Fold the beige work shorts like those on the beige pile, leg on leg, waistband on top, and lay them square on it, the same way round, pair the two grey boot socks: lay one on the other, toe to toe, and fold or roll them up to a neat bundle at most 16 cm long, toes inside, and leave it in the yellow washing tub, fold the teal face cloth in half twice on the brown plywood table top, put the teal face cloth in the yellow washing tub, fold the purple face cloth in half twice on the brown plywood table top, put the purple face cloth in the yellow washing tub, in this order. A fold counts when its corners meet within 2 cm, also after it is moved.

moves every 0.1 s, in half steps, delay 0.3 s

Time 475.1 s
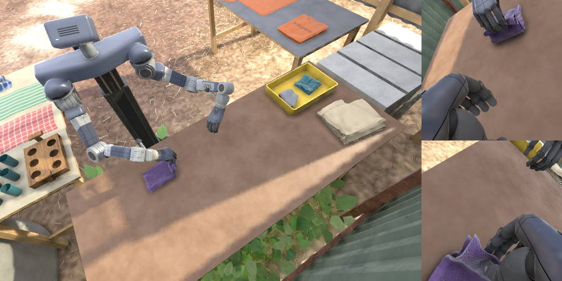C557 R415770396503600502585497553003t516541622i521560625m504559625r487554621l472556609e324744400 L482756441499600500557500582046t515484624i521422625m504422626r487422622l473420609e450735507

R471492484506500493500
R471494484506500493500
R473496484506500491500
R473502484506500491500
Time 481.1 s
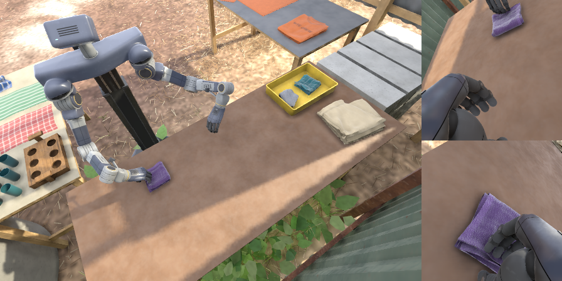C557 R378780373494600497586507550027t515526624i521568626m504568625r488569621l472570609e304751405 L482756441499600500557500582046t515484624i521422625m504422626r487422622l473420609e450735507

R494472499t501498500i500501500m500502500l500501500
R494468499r500501500
R496468499i500501500l500501500
R498472502
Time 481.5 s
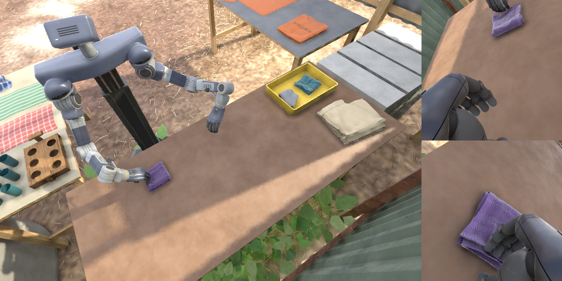C557 R376777372493600496586508550031t514524624i521569626m504570625r488571622l472572609e304750403 L482756441499600500557500582046t515484624i521422625m504422626r487422622l473420609e450735507

R498476502
R496482501
R498490500
R498496500
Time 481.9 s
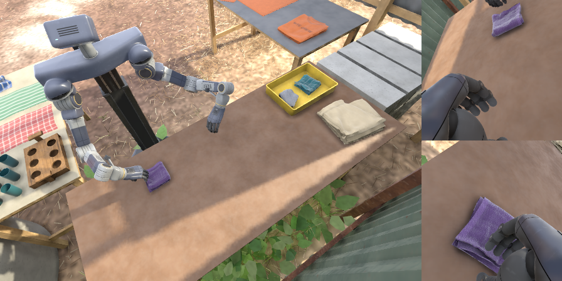C557 R376771372493600496586508550033t515523624i521571626m504571625r488571622l472573609e305748401 L482756441499600500557500582046t515484624i521422625m504422626r487422622l473420609e450735507

hold
hold
R496498499i500501500 L492498498
R492494498t500499500m500501500r500501500l500501500 L489496496500502498500
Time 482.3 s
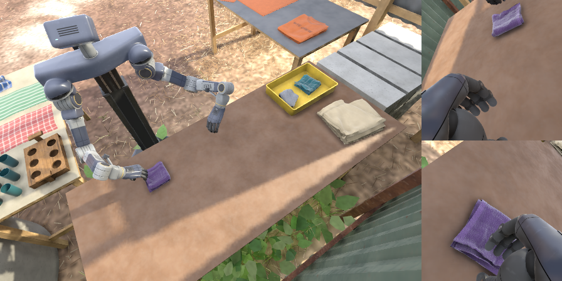C557 R376769372493600496586508550033t515523624i521571626m504571625r488571622l472573609e305748400 L482756441499600500557500582046t515484624i521422625m504422626r487422622l473420609e450735507

R485490493498502498500 L480496490500504498500
R480488490500504498500t500499500i499501500m500501500r500501500l500501500 L473496484
R474484487500506500500t500499500 L462496478500504498500e497504495
R471480482500506500500t500498500i500501500m500501500r500501500l500502500 L453496472500506498500
R466478479500506498500r500501500 L445496469502508498500
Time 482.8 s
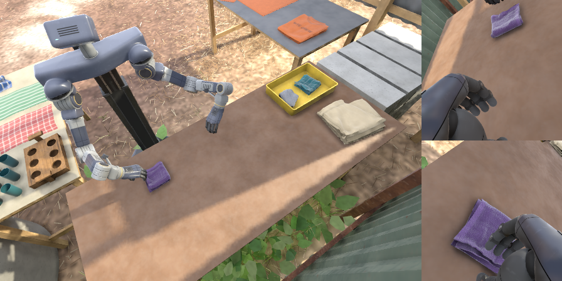C557 R374768371493600496586508550035t515522624i522571626m504572625r488572622l472574609e304748400 L480755439500600501559499581046t515484624i521422625m504422626r487422622l473420609e450736507

R464476478500508498500i500502500m500502500r500502500 L442496464502508498500
R464476478500508498500t500499500 L440496463500508498500
R464478478500508498500t500499500l501501500 L438496463500508498500
R464480478500508498500t500499500r500501500 L438496463502508498500
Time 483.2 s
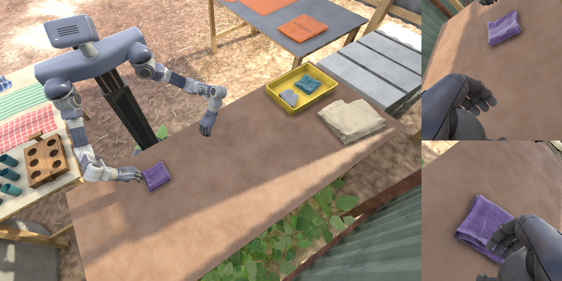C557 R369764367494600497589507546037t515521624i521572626m504573625r488573622l472576610e302747400 L471755434501600502562498578046t515484624i521422625m504422626r487422622l473420609e448738505

R466482479500508500500t500498500i500501500m500501500r500501500l500502500 L438498463502506500500
R466482479500508500500r500501500 L437500461500506500500e500502478
R465484481500506498500i500501500m500501500r500501500e474488487 L435498460500508498500
R466486479500506498500e464484485 L435498460500510498500
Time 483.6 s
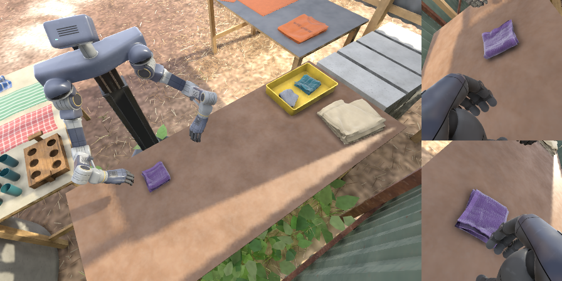C557 R361760362495600497591506540040t515520624i521574626m504574625r488575622l473577609e299746399 L458754425503600503567496575046t515484624i521422625m504422626r487422622l473420609e447740500

R464486478500508498500t500499500i500501500m500501500r500501500l500501500e464482485 L433500458500508498500
R464486478500506498500e464482489 L427502457500508498500
R462488478500506498500t500499500m500501500r500501500e464480489 L424502454500510498500
R462488478500506498500e463480491 L422504452500510498500
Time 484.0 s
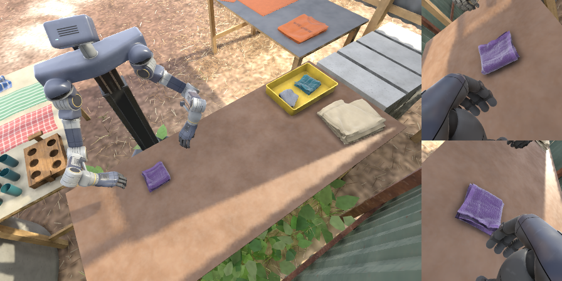C557 R354756357496600498594505535042t515518624i521575626m504575625r487576622l472578610e294744396 L444754416504600504571494571046t515484624i521422625m504422626r487422622l473420609e447740494

R461488480500506498500t500499500i500501500m500501500r500501500l500501500e465480491 L420506449500508498500
R463488480500506498500e471484492 L418508449500508498500
R465490481500508498500t500499500i500501500r500501500e475484493 L416510450500510498500
R467490481500508498500e478486496 L420512451500510498500
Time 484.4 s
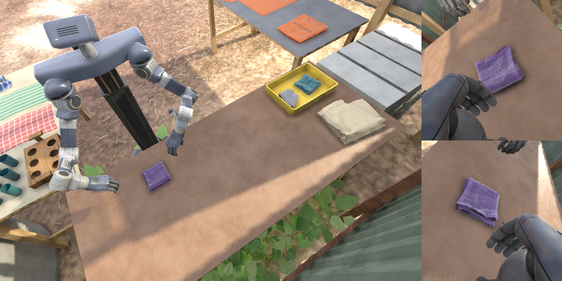C557 R345753351497600498595503530044t515517624i521576626m504576625r487577622l472579610e284739394 L426755404506600505576492565046t515484624i521422625m504422626r487422622l473420609e447739481

R469490483500506498500t500499500i500501500m500501500r500501500l500501500 L424512452500510500500
R473492484500506498500 L429514457500508500500
R476492487500506498500t500499500r500501500 L435514460500508498500
R482494490500506498500 L442514466500508498500
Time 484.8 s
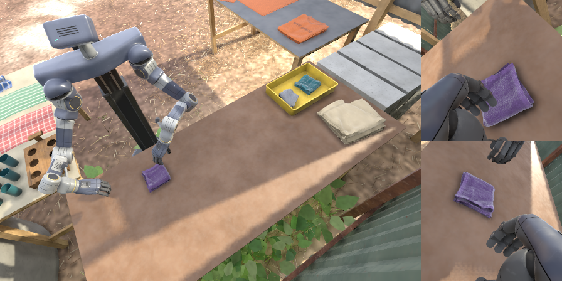C557 R337751347499600499597501525046t515517624i521577626m504577625r487578622l472580610e279737393 L408758393508600505580490559046t515484624i521422625m504422626r487422622l473420609e444736468

R487496493500506500500 L447516469500508498500
R491496496500504500500 L455518472500506500500
R492496498500502500500 L458522475500504500500
R494496499500502500500 L460528478
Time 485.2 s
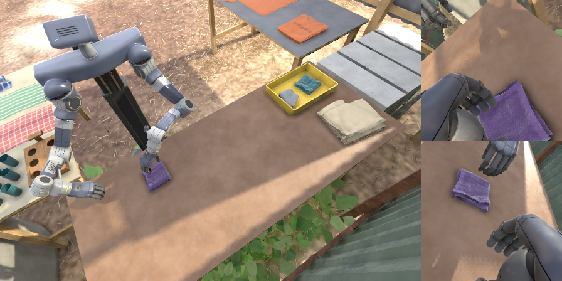C557 R333750344500600500598500521047t515516624i521578626m503578626r487579622l472580610e277736394 L395761385510599506583489554047t515484624i521422625m504422626r487422622l473420609e440735460

R494496499 L463530480498502500500
R494496499 L469532483498504500500
L476532487
R500498502500502500500 L487530493500502500500
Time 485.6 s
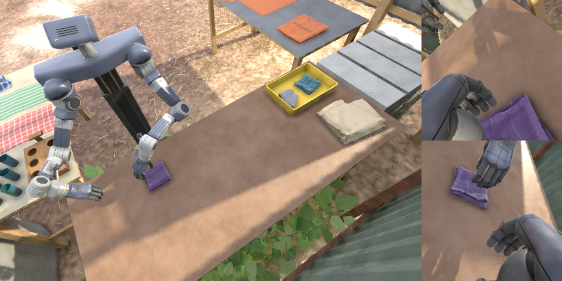C557 R331750342500600500598500518047t515516624i521578626m503578626r487579622l472580610e277736393 L385767378511599507585488551047t515484624i521422625m504422626r487422622l473420609e434734452

R500498502 L494526499
L498524502e500502502
L502524502
L504522503
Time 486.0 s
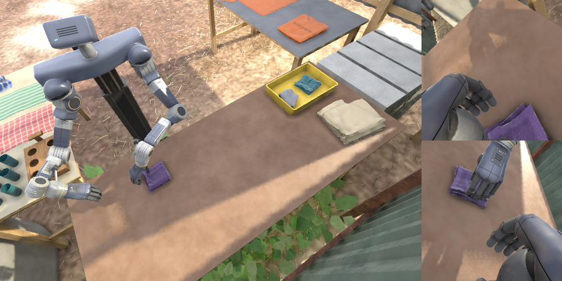C557 R330749342501600500598499518047t515516624i521578626m503578626r487579622l472580610e277736393 L380774375511599506586487549047t515484624i521422625m504422626r487422622l473420609e431735450

L501522504
L499520504
L500516502
L502512502
